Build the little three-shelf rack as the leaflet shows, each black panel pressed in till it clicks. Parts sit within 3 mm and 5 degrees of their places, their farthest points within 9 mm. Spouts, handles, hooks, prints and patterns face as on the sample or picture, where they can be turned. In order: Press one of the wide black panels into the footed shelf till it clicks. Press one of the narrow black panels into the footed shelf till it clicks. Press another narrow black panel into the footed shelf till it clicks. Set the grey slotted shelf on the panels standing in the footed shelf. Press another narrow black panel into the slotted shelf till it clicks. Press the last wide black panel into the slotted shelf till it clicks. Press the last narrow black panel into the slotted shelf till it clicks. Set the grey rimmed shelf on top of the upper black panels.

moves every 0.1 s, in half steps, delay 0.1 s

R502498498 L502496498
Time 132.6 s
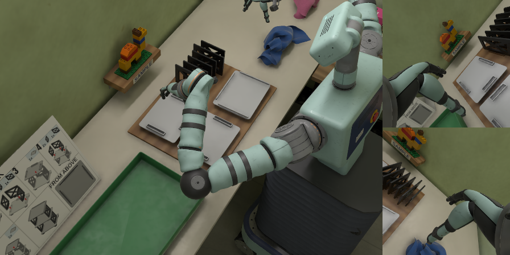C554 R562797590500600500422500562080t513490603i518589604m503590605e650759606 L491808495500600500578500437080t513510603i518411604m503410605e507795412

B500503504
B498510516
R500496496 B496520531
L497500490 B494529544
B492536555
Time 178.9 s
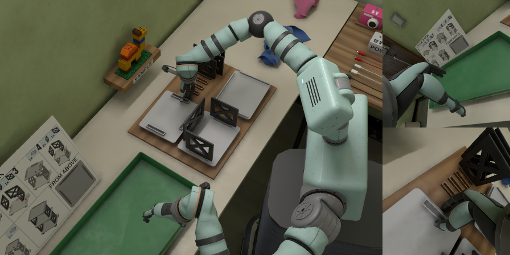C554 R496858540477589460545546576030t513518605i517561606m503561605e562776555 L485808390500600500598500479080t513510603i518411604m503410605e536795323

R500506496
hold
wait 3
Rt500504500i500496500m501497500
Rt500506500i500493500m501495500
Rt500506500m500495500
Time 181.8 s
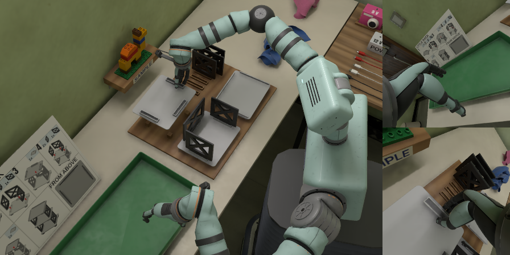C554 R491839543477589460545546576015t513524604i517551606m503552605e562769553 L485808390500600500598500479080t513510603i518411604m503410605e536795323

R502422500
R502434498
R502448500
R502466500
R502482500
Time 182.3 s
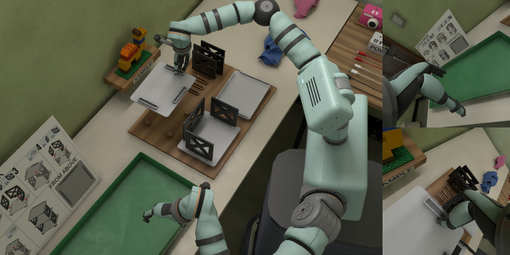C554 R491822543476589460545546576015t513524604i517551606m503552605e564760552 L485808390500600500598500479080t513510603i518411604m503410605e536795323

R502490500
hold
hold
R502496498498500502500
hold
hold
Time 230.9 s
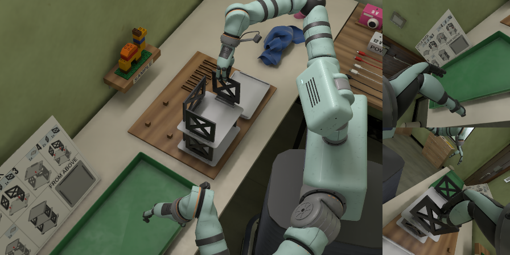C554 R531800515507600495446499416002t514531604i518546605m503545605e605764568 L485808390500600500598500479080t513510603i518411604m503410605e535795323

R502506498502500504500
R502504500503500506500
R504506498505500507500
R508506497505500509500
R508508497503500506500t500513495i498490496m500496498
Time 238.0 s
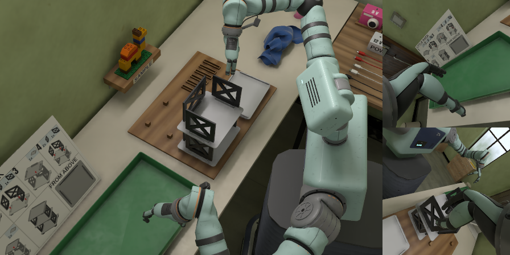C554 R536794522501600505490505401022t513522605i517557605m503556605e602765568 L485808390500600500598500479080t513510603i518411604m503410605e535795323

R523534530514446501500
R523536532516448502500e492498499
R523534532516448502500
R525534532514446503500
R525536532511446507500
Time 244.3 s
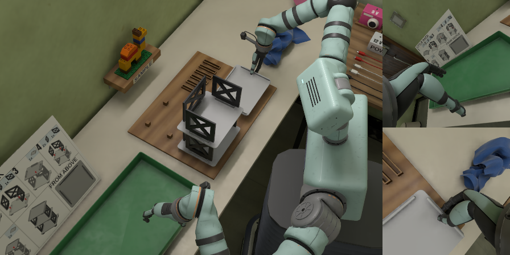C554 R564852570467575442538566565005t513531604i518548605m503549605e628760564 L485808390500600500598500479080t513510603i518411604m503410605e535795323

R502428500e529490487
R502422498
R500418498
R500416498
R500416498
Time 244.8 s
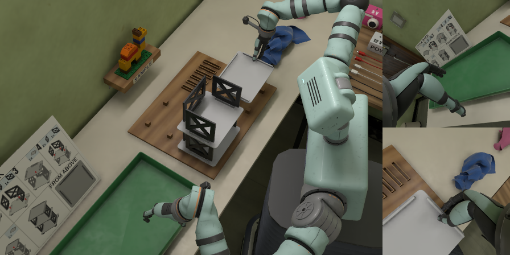C554 R564832570467575442538566565005t513531604i518548605m503549605e636756560 L485808390500600500598500479080t513510603i518411604m503410605e535795323

R502416498
R502416500
R502416500e509498493
R502416498498500502500
R500418498
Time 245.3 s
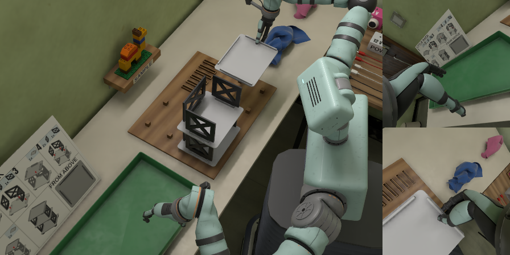C554 R564809570467575443537566565005t513531604i518548605m503549605e641753556 L485808390500600500598500479080t513510603i518411604m503410605e535795323

R500424498
R502436498
R502450498
R502468498
R502480498
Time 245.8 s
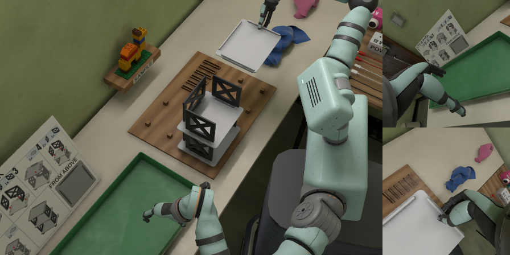C554 R564792570467575442537567565005t513531604i518548605m503549605e641750554 L485808390500600500598500479080t513510603i518411604m503410605e535795323

hold
hold
hold
hold
R499496494
R493496487
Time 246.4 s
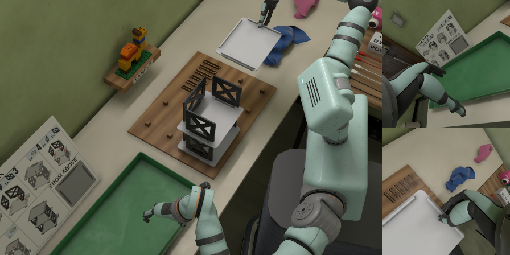C554 R564791570467574442537567565005t513531604i518548605m503549605e641750554 L485808390500600500598500479080t513510603i518411604m503410605e535795323

R485498472
R476498458498500500500e484512517
R469498445e478516522
R462500436496500502500
R458502430
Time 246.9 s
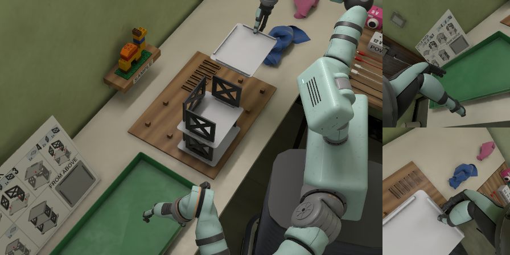C554 R558791561467575442538567564005t513531604i518548605m503549605e637752557 L485808390500600500598500479080t513510603i518411604m503410605e535795323

R459502428
R458502430496498502500
R458502430
R458504430496500500500
R458506430
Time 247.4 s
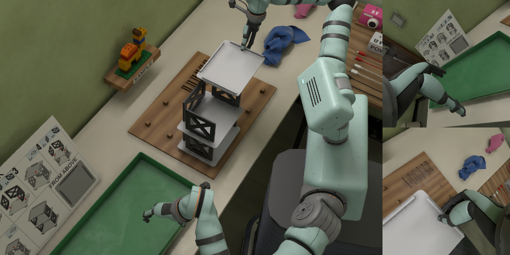C554 R546793542468573440537568563005t513531604i518548605m503549605e625757564 L485808390500600500598500479080t513510603i518411604m503410605e535795323

R458506430496500502500
R460506434
R467504443496500502500
R474504453
R483502470
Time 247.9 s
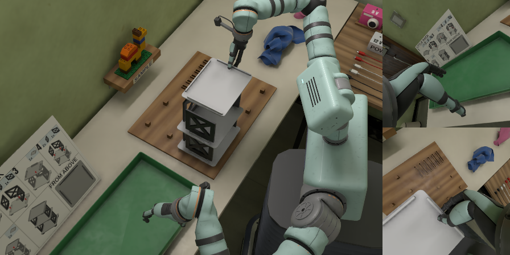C554 R535796523468572439537569562005t513531604i518548605m503549605e604765568 L484808390500600500598500479080t513510603i518411604m503410605e535795323

R494498483t502518493
R499496494
hold
R502498500498500502500
hold
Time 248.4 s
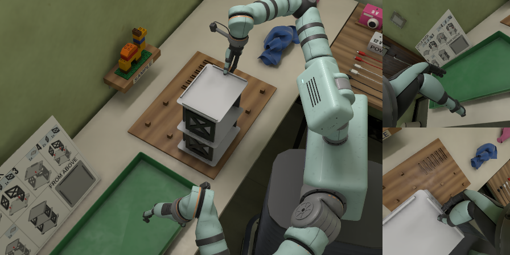C554 R532796519468572438537570561005t513531604i518548605m503549605e598767568 L485808390500600500598500479080t513510603i518411604m503410605e536795323

hold
hold
hold
R502500498
R504506500498500502500
R504508500
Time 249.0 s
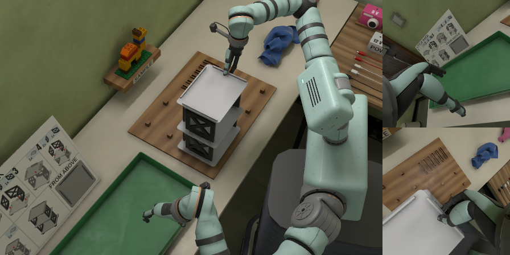C554 R532797519467571438537570561005t513531604i518548605m503549605e598767568 L485808390500600500598500479080t513510603i518411604m503410605e535795323

R504508500498500502500
R502510500
R502508498
R502510498
R500514498502500500500
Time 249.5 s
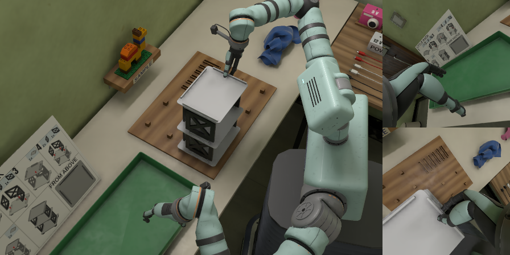C554 R532800519466570437536571560005t513530604i518547605m503548605e600767569 L485808390500600500598500479080t513510603i518411604m503410605e535795323

R500512500
R502508502
R504504502
hold
Rt502520492m500495498
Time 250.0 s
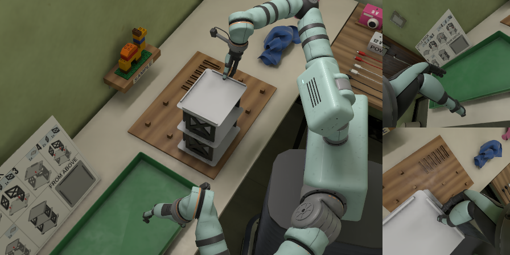C554 R532802518466571438536571561005t513529605i518547605m503548604e600768569 L485808390500600500598500479080t513510603i518411604m503410605e535795323

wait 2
R504502502
hold
R506504505500500498500
R506506505
R504506504
R504506502
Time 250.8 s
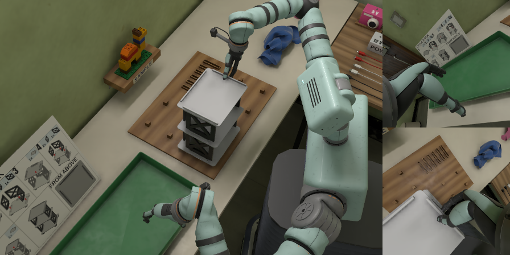C554 R532802519467571438536570561005t513529605i518546604m503547604e600768569 L485808390500600500598500479080t513510603i518411604m503410605e535795323

R504506502
hold
hold
R502498502498500500500i499492497m501497499
hold
hold
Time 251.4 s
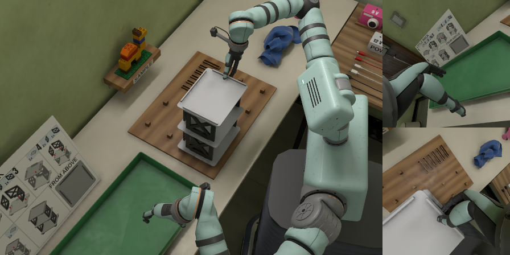C554 R532802519467570437536571561005t513529605i518546605m504548605e600768569 L485808390500600500598500479080t513510603i518411604m503410605e535795323

hold
R502498502
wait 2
R504498502
Rt501515495i499493497
Rt500504499i500498499m500499500
Rt500499500i500501500m500501500
Rt500499500i500501500m500502500
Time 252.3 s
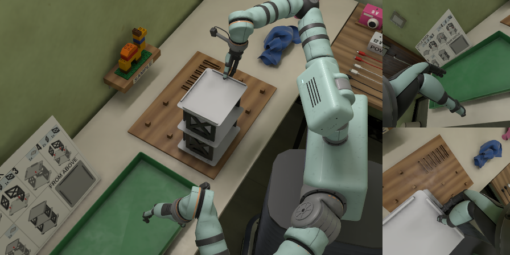C554 R532802519467571437536571561006t513529605i518547605m504548605e600768569 L485808390500600500598500479080t513510603i518411604m503410605e535795323

Rt500499500i500502500m500503500
Rt500499499i500503500m500503500
Rt500496499i500507500m500506500
Rt500496499i500507500m500506500
R502498500
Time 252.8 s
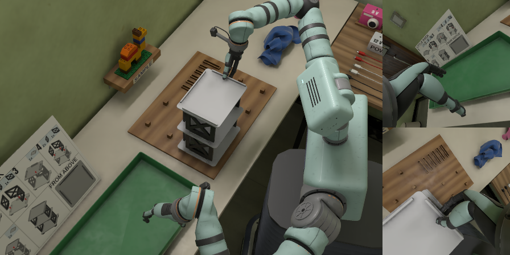C554 R532802519467570437536571561016t513523605i518551605m504552605e600768569 L485808390500600500598500479080t513510603i518411604m503410605e535795323

Rt500499500
Rt500501500
R504500502502500500500
R508500505504502498500
R509492511
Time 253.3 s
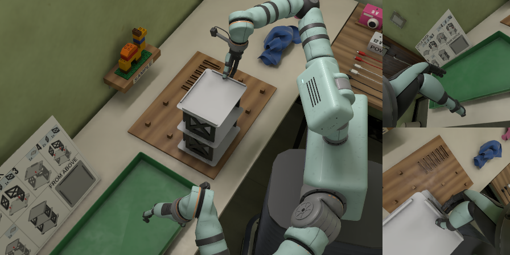C554 R532802520467571438537570561023t513521604i518556605m504557605e600768569 L485808390500600500598500479080t513510603i518411604m503410605e535795323

R512478519
R519462530t500504500
R524450538t500502500
R528438545
R528430549
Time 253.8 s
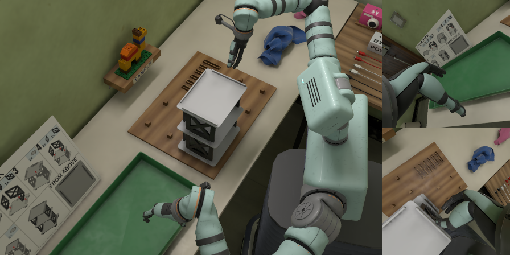C554 R537794527467572439537570561021t513522605i518556605m504557605e607764568 L485808390500600500598500479080t513510603i518411604m503410605e535795323

R526432545
R525440536
R516458526
R509476513
R506490505
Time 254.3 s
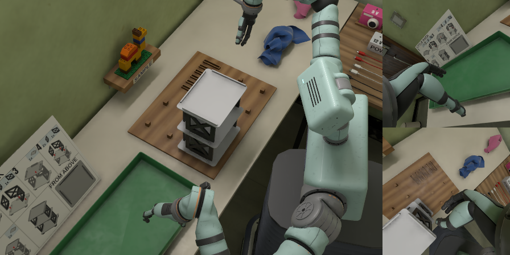C554 R542779538467572439537570561021t513522605i518556605m504557605e614760567 L485808390500600500598500479080t513510603i518411604m503410605e535795323

hold
hold
hold
hold
hold
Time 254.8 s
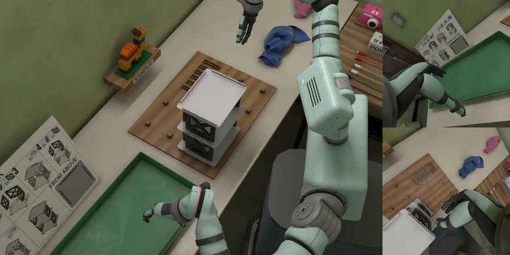C554 R542778538467572439537570561021t513522605i518556605m504557605e614760567 L485808390500600500598500479080t513510603i518411604m503410605e535795323

hold
hold
hold
hold
hold
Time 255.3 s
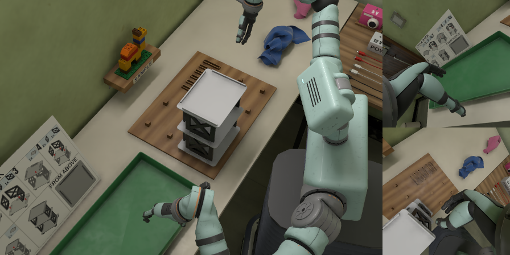C554 R542778538467572439537570561021t513522605i518556605m504557605e614760567 L485808390500600500598500479080t513510603i518411604m503410605e535795323

done
